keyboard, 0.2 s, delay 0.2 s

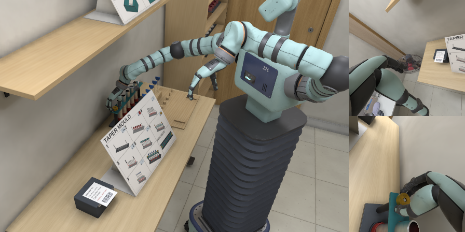R -264 938 1263, 0 100 0, -80 0 -61, 24, tips 13 20 105, 20 57 105, 5 58 106. L 117 516 801, 0 100 0, 86 0 51, 81, tips 13 10 103, 18 -89 104, 3 -90 105. Base. Camera 1067, 3 61 79, 100 -5 0

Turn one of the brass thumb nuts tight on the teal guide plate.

R> f1 s1 e17 x18 thumb 1 12 -5 index 0 -6 -1 middle 0 -6 -2
